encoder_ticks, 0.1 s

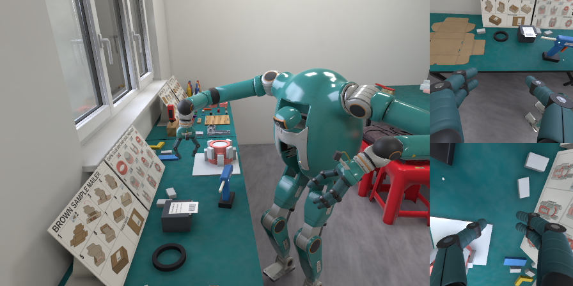R joints 64 58 -48 89 74 -94 58, 518 -286 183, 6 -2 -100, 95 -30 6, 50, tips 0 -34 145, 12 33 146, -12 33 147. L joints -21 75 27 124 95 -46 70, 393 372 268, 64 -45 -62, -58 -82 1, 83, tips 0 50 146, 12 -49 147, -12 -50 147. Torso joints 482. Base. Camera 1030 861 761, -47 -79 -39, -85 52 -4
2775,2704,1503,3066,2887,981,2709,50,0,-34,145,12,33,146,-12,33,147,1808,2896,2359,3463,3133,1527,2844,83,0,50,146,12,-49,147,-12,-50,147,482,0,0,2048

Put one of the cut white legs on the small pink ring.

2775,2705,1503,3068,2886,982,2711,49,0,-34,146,12,33,146,-12,33,147,1808,2896,2359,3463,3132,1527,2844,83,0,50,146,12,-49,147,-12,-50,147,482,19,-4,2116
